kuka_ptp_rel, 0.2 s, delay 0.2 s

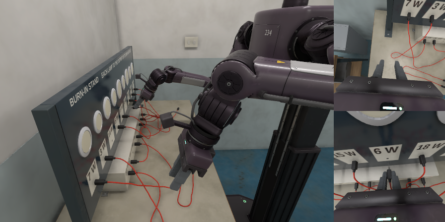R joints 17 20 -4 92 -38 -63 47, 638 -260 184, 61 0 -79, 0 -100 0, 12. L joints 41 82 -43 121 -71 -20 121, 466 346 258, 41 0 -91, 0 -100 0, 30. Torso joints 849. Base. Camera 495 670 596, -3 -90 -43, -100 3 -1

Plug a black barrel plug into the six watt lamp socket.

R: PTP_REL {A1 0.26, A2 -0.05, A3 0.06, A4 -0.35, A5 -0.24, A6 0.09, A7 -0.17}
R: GRIP(0.0)
L: PTP_REL {A1 0.02, A2 -0.05, A3 0.00, A4 -0.03, A5 -0.04, A6 -0.02, A7 0.00}
